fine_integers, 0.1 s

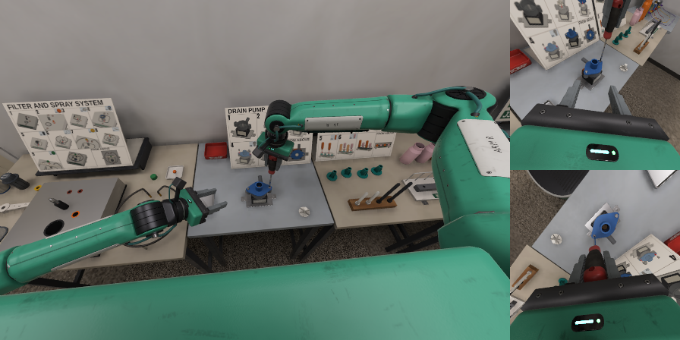R 543 -110 1100, 1 1 -100, 55 84 1, 33. L 438 90 1074, 48 -72 -50, -83 -56 1, 55. Base. Head -5 53. Camera 129 -6 1624, 60 -6 -80, -9 -100 0
54267,-10950,109998,8976,30038,123,3281,43767,8975,107408,21009,-11059,11997,5525,0,0,0,-941,9197

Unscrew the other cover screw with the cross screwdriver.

54281,-11097,110033,15882,27081,146,0,43773,8983,107386,21007,-11054,11998,5524,20,-17,-3,-967,9180
